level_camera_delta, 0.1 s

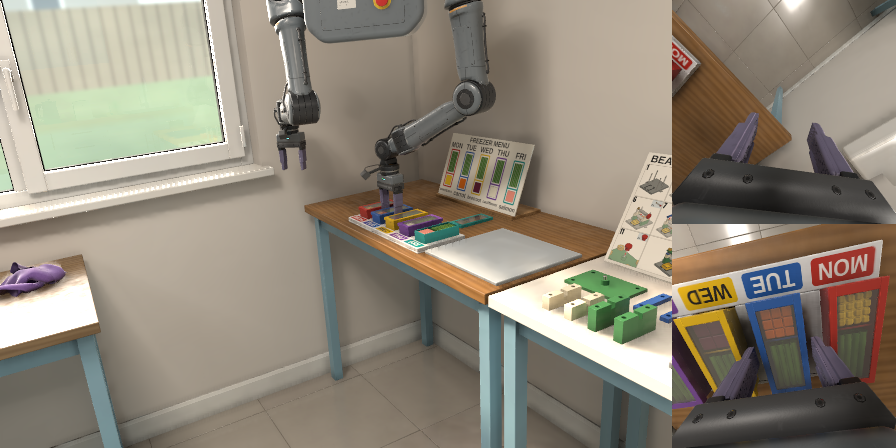R 141 546 1847, 0 100 -1, -46 0 89, 70. L -192 406 2031, 0 100 0, -92 0 39, 66. Base. Camera 1400, -3 30 95, 100 9 0

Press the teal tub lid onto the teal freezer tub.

R500500500 L500500500
